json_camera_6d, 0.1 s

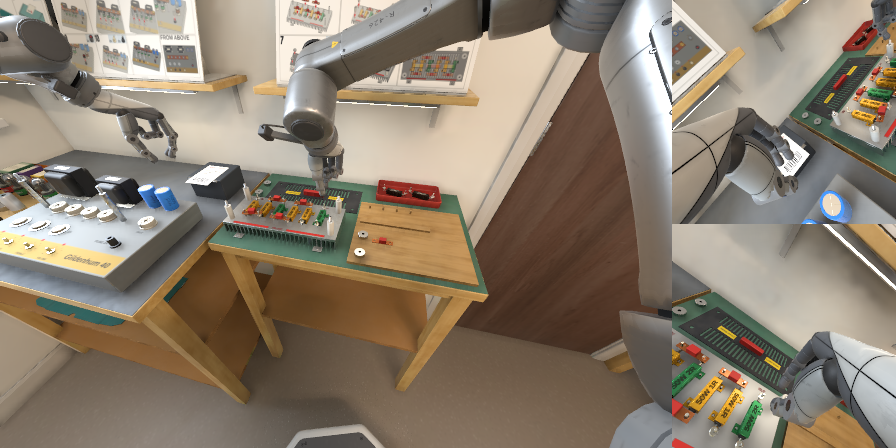R -30 -92 557, -1 75 66, 24 -64 73, 6, tips 16 35 134, 17 67 135, 7 47 80, -11 43 71. L -432 -173 553, 0 76 65, -55 54 -63, 21, tips 15 -32 134, 26 -69 136, 7 -70 135, -11 -44 71. Base. Head -5 41. Camera 421, 0 -76 -65
{"right": {"position": [-0.030, -0.092, 0.557], "rotation": [-0.971, -0.164, 0.176, 0.241, -0.640, 0.730], "gripper": 0.006, "thumb": [0.016, 0.035, 0.134], "index": [0.017, 0.067, 0.135], "middle": [0.007, 0.047, 0.080], "ring": [-0.011, 0.043, 0.071]}, "left": {"position": [-0.432, -0.173, 0.553], "rotation": [0.835, 0.358, -0.418, -0.550, 0.545, -0.633], "gripper": 0.021, "thumb": [0.015, -0.032, 0.134], "index": [0.026, -0.069, 0.136], "middle": [0.007, -0.070, 0.135], "ring": [-0.011, -0.044, 0.071]}, "base": [0.000, 0.000, 0.000], "head": [-0.082, 0.708]}

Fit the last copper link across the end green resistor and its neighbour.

{"right": {"position": [0.027, -0.072, 0.535], "rotation": [-0.973, -0.156, 0.173, 0.232, -0.634, 0.737], "gripper": 0.008, "thumb": [0.016, 0.033, 0.134], "index": [0.017, 0.068, 0.135], "middle": [0.007, 0.047, 0.081], "ring": [-0.011, 0.043, 0.072]}, "left": {"position": [-0.432, -0.173, 0.554], "rotation": [0.835, 0.358, -0.417, -0.550, 0.544, -0.634], "gripper": 0.022, "thumb": [0.016, -0.032, 0.134], "index": [0.026, -0.068, 0.136], "middle": [0.006, -0.070, 0.135], "ring": [-0.011, -0.044, 0.071]}, "base": [0.000, 0.000, 0.000], "head": [-0.082, 0.708]}
